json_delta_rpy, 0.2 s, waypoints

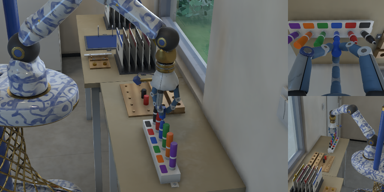R 584 -80 151, -1 0 -100, 13 99 0, 15, tips 0 -15 146, 14 8 145, -14 8 146. Base. Camera 758 -1243 867, -18 85 -49, 98 22 3

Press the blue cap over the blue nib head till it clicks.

{"arm": {"position": {"x": 2.1, "y": 1.7, "z": -13.3}, "rotation": {"roll": 0.0, "pitch": 0.0, "yaw": -0.1}, "grip": 0.00, "thumb": {"thumb_x": 0.0, "thumb_y": 12.4, "thumb_z": -6.0}, "index": {"index_x": -16.3, "index_y": -8.8, "index_z": -8.9}, "middle": {"middle_x": 16.8, "middle_y": -8.9, "middle_z": -9.0}}, "base": {"forward": -0.1, "left": -0.1, "turn_left": 0.0}}
